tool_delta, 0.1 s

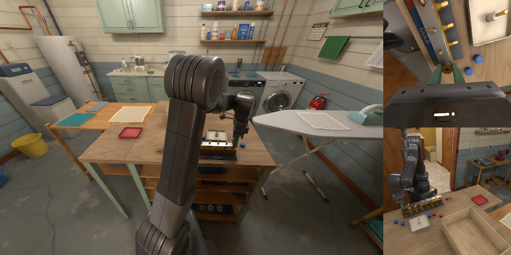R 233 468 514, 0 100 0, 28 0 96, 26. Base. Camera 1415, 0 58 81, 100 0 0

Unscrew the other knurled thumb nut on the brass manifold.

R500500499500500442474 B500500500
